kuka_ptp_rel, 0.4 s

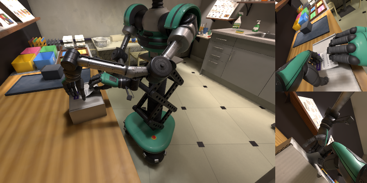R joints 44 -7 -83 74 -59 -106 77, 501 62 928, 71 -53 -47, 53 -5 85, 0, tips 15 45 123, 21 56 124, 5 57 123, -13 55 121, -27 57 109. L joints 62 21 -45 69 72 -86 -51, 567 80 920, -1 13 -99, -11 98 13, 56, tips 15 -11 124, 21 -81 125, 4 -82 125, -12 -83 122, -28 -86 109. Torso joints 278. Base. Camera 630 656 1291, -47 -68 -57, -82 57 0

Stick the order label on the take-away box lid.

R: PTP_REL {A1 0.40, A2 0.63, A3 0.40, A4 1.48, A5 0.21, A6 0.37, A7 -0.62}
R: GRIP(1.7)
R: SET_thumb({thumb_x -0.6, thumb_y -3.5, thumb_z 0.7})
R: SET_index({index_x 0.1, index_y 3.3, index_z 0.7})
R: SET_middle({middle_x 0.0, middle_y 3.3, middle_z 0.0})
R: SET_ring({ring_x 0.0, ring_y 2.7, ring_z 0.0})
R: SET_little({little_x 0.0, little_y 3.3, little_z 0.0})
L: PTP_REL {A1 -0.05, A2 0.07, A3 0.01, A4 0.18, A5 -0.01, A6 -0.02, A7 0.09}
L: GRIP(57.7)
L: SET_index({index_x 0.0, index_y -1.0, index_z -0.1})
